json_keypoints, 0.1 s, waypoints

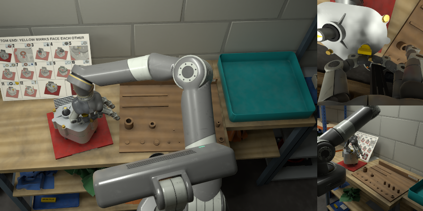R 555 295 161, 0 1 -100, 21 -98 -1, 9, tips 0 -17 157, 30 103 173, 0 15 160, -30 102 173. Base. Camera -229 240 1441, 52 -15 -84, -21 -98 4
{"arm": {"points": [554.7, 294.4, 280.7, 551.7, 309.5, 160.8, 557.7, 281.2, 160.6], "thumb": [0.0, -17.5, 156.7], "index": [30.3, 103.2, 172.6], "middle": [0.0, 14.7, 160.3], "ring": [-30.3, 102.5, 172.5]}, "base": [0.0, 0.0, 0.000]}

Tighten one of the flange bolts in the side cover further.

{"arm": {"points": [552.5, 292.7, 286.3, 543.8, 304.8, 166.3, 561.2, 280.3, 166.3], "thumb": [0.0, -17.7, 156.9], "index": [30.3, 106.1, 170.6], "middle": [0.0, 15.9, 157.3], "ring": [-30.3, 105.5, 170.5]}, "base": [0.1, 0.0, -0.001]}
